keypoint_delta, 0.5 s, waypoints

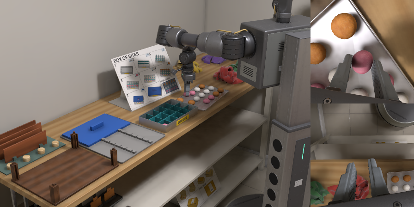R 678 675 2373, -1 100 0, -42 0 -91, 20. L 173 945 2289, 0 100 0, -13 0 99, 32. Camera 991, 0 41 91, 100 1 0

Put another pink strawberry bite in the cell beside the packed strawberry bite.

R500500499 L471456405501500495500500504
